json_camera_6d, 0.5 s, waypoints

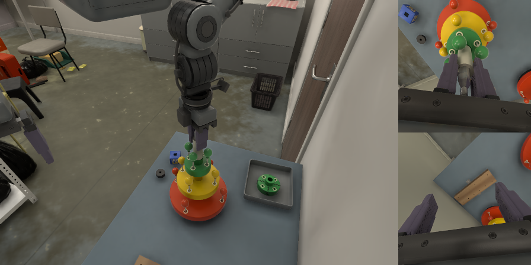R -305 59 357, 1 75 67, 79 -41 45, 94. L -4 23 583, 1 74 67, 54 56 -63, 25. Base. Camera 1429, -1 -75 -67
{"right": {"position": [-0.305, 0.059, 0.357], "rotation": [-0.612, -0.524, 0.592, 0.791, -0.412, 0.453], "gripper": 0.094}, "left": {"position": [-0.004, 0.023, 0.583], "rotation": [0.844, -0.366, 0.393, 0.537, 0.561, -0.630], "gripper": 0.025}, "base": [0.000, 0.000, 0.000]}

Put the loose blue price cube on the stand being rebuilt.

{"right": {"position": [-0.305, 0.059, 0.357], "rotation": [-0.612, -0.524, 0.592, 0.791, -0.412, 0.453], "gripper": 0.094}, "left": {"position": [-0.004, 0.022, 0.583], "rotation": [0.844, -0.365, 0.393, 0.537, 0.561, -0.631], "gripper": 0.057}, "base": [0.000, 0.000, -0.001]}
